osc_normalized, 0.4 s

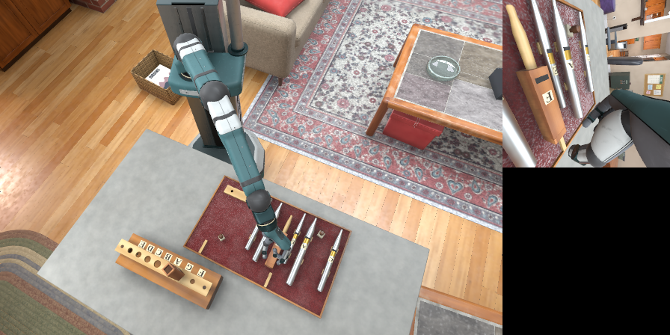R 788 364 85, 57 -28 -78, 32 94 -11, 21, tips 15 22 124, 15 72 125, 7 44 74. Base. Camera 975 362 1154, -44 -8 -89, -8 100 -5

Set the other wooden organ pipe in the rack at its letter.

[-0.009, -0.007, -0.233, 0.000, 0.000, 0.000, 0.55, 0.000, 0.000, 0.000, 0.000, 0.000, 0.000, 0.000, 0.000, 0.000, 0.000, 0.000, 0.000]
